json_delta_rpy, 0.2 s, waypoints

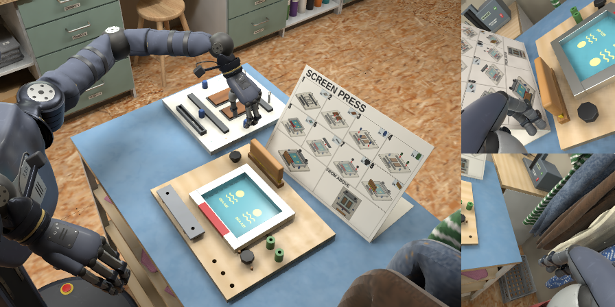R 361 -201 1200, 0 0 -100, 100 0 0, 96, tips 15 -12 123, 21 106 124, 4 106 125, -13 107 122, -28 104 102. L 536 465 975, 0 0 -100, -80 59 0, 42, tips 15 -18 124, 24 -75 126, 7 -75 125, -10 -41 63, -21 -40 57. Base. Camera 659 -585 1933, -10 68 -72, 99 15 0

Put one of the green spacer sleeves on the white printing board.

{"right": {"position": {"x": 1.1, "y": -0.3, "z": -0.3}, "thumb": {"thumb_x": 0.0, "thumb_y": 0.1, "thumb_z": 0.0}}, "left": {"position": {"x": 9.3, "y": -53.1, "z": 17.8}, "rotation": {"roll": 0.0, "pitch": 0.0, "yaw": 5.0}, "thumb": {"thumb_x": 0.1, "thumb_y": 0.2, "thumb_z": 0.0}, "index": {"index_x": 0.0, "index_y": -0.1, "index_z": 0.0}, "middle": {"middle_x": 0.0, "middle_y": -0.1, "middle_z": 0.0}, "ring": {"ring_x": 0.0, "ring_y": 0.0, "ring_z": 2.0}, "little": {"little_x": 0.1, "little_y": 0.3, "little_z": 1.6}}}
